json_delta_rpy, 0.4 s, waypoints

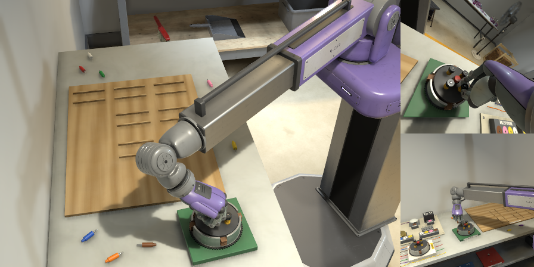R 669 289 945, 0 0 -100, -85 53 0, 0, tips 15 39 120, 27 61 123, 6 45 116, -8 29 70, -16 30 60. Base. Camera 997 916 1847, -32 -67 -67, -90 43 0

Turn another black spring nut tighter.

{"arm": {"position": {"x": -1.8, "y": 0.9, "z": 0.0}, "rotation": {"roll": -0.1, "pitch": 0.1, "yaw": -6.8}, "thumb": {"thumb_x": 6.0, "thumb_y": 38.9, "thumb_z": -26.0}, "index": {"index_x": -8.2, "index_y": -29.9, "index_z": -13.0}, "middle": {"middle_x": 0.2, "middle_y": -1.8, "middle_z": 1.4}, "ring": {"ring_x": 0.1, "ring_y": -1.0, "ring_z": -5.0}, "little": {"little_x": 0.0, "little_y": 0.1, "little_z": -2.4}}, "base": {"forward": -0.1, "left": 0.1, "turn_left": 0.0}}
